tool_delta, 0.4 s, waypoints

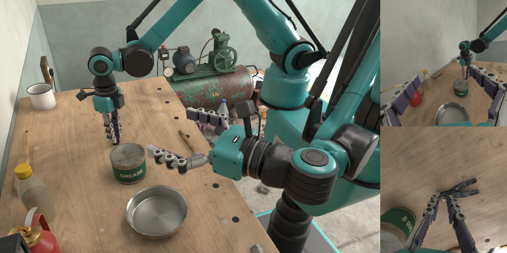R -243 584 753, 0 100 0, 29 0 96, 19. L -37 328 438, -85 7 53, 53 -5 85, 116. Camera 619, 0 59 81, 100 -1 0

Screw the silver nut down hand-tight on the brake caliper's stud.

R500500501500500501489 L500500499
